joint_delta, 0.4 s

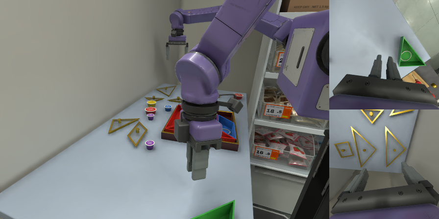R joints 121 38 45 59 92 101 -128, 620 -380 202, 0 0 -100, 96 27 0, 94. L joints 167 26 -16 135 -37 -41 65, 337 363 82, -5 7 -100, -57 82 8, 18. Torso joints 727. Base. Camera 293 675 355, 32 -86 -40, -93 -36 1

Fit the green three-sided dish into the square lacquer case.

R499500500499500500499500 L503509407451541503461500 B500500500
